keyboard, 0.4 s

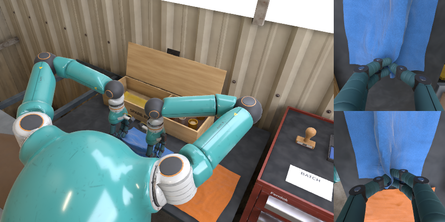R -28 735 648, 0 100 1, 55 -1 83, 0, tips 0 -6 143, 12 8 145, -12 8 145. L -185 737 761, 0 100 0, -56 0 -83, 0, tips 0 9 143, 12 -3 146, -12 -5 144. Base. Camera 789, 1 62 78, 100 -2 0

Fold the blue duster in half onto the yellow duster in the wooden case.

R> r35 w2 thumb 0 1 0 L> r35 s1 q1
